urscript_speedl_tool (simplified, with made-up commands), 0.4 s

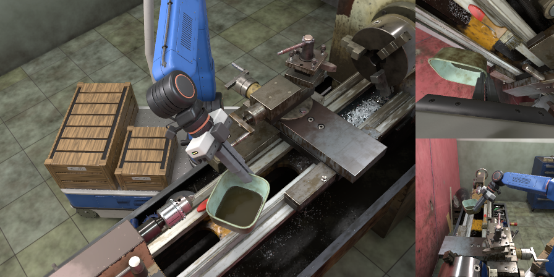R 18 836 575, 57 76 -30, 41 6 91, 4. Camera 1187, -7 76 64, 100 9 0

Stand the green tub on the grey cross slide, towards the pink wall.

speedl(in_tool([-0.114, 0.132, 0.018, -0.46, -0.05, -0.53]), a=5)
rq_move(255)
